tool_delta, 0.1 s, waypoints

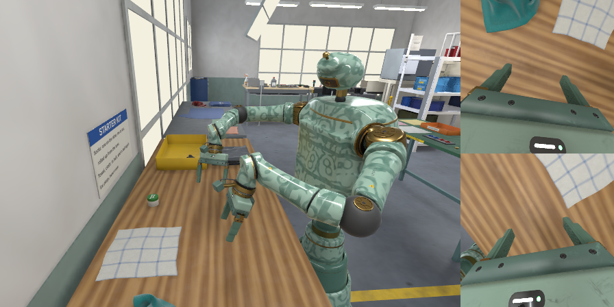R -68 482 920, -9 94 -34, -97 0 26, 99. L 2 487 638, -33 94 -6, -17 0 99, 99. Base. Camera 1518, 1 36 93, 100 -2 0

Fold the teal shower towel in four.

R499500499500500500500 L500500500500500500500 B507528494
